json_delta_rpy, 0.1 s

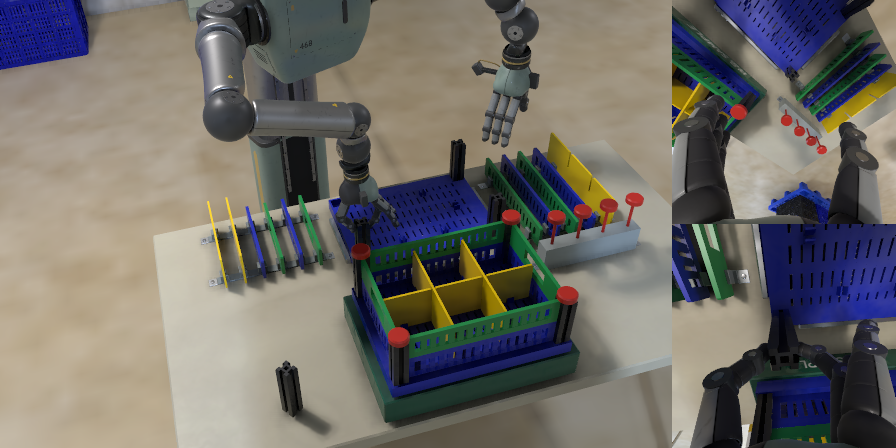R 428 -118 160, 2 4 -100, 34 94 5, 23, tips 0 -22 144, 23 87 142, 0 19 145, -23 79 145. L 577 199 399, 0 2 -100, -34 94 2, 126, tips 0 76 145, 23 -74 147, 0 -74 147, -23 -74 147. Base. Camera 1530 -889 1314, -64 41 -65, 57 82 -6

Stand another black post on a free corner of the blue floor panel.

{"right": {"position": {"x": 0.0, "y": -0.3, "z": -1.2}, "grip": 0.06}}
